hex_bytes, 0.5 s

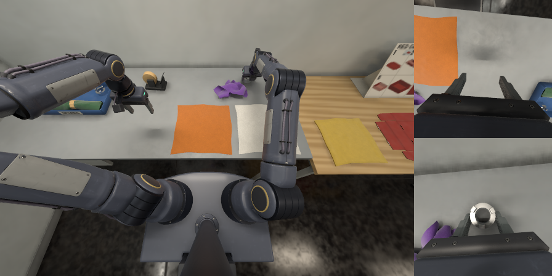R 259 611 734, -1 87 48, 100 0 1, 55. L -280 473 371, 0 100 9, -100 0 0, 76. Base. Head 0 63. Camera 1488, 0 89 45, 100 0 0

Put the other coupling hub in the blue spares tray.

8AE74A59F8287F97B89848008008008008008004ED800800800800800
